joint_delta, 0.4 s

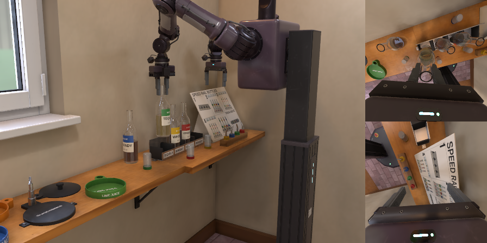R joints 136 56 -134 109 -78 21 56, 455 -310 312, 0 0 -100, 98 -17 0, 110. L joints 130 32 -128 107 -66 27 -42, 474 160 308, 0 0 -100, -38 -93 0, 30. Torso joints 800. Base. Camera -502 1476 496, 54 -82 -19, -84 -55 0

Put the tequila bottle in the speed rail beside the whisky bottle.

R501501500501499500500500 L485505504490498485391470 B500500500
